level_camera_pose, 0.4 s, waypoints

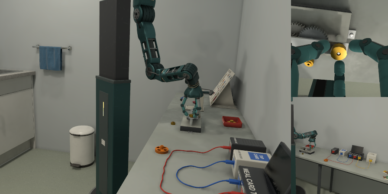R 263 356 1312, 0 100 0, -59 0 -81, 36, tips 0 -26 153, 23 13 152, -23 13 152. Base. Camera 453, 1 21 98, 100 -4 0
R566589578500600500441500419036t500500500i500500500m500500500 B500500500

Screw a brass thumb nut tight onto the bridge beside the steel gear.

R566589578500600500439500420018t500507500i492495500m508495500
